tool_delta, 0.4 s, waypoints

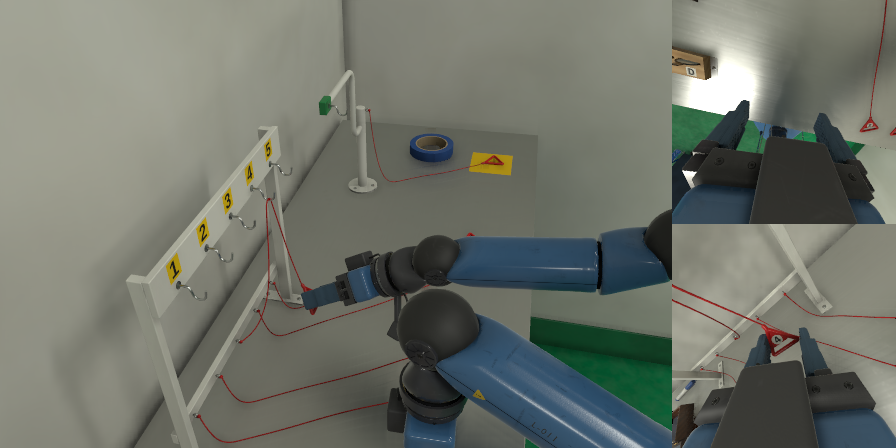R -63 668 744, -83 50 26, 49 43 76, 43. L 74 628 400, 0 100 0, 22 0 98, 94. Camera 1610, -3 57 82, 100 5 0

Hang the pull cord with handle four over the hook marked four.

R482480524500500500490 L500500500
